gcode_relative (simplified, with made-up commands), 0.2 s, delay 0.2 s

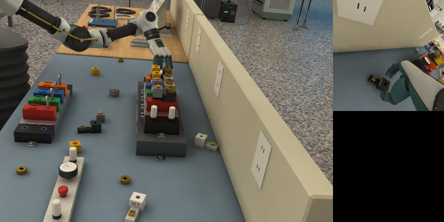R 588 -437 40, 0 0 -100, -8 -100 0, 47, tips 15 16 124, 24 78 126, 7 78 125, -10 40 66, -22 39 59. Base. Camera -434 -1473 564, 65 62 -44, 72 -68 10

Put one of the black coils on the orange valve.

G91 G1 X0.0 Y0.0 Z-0.9 A0.0 B0.0 C0.0 S47.6
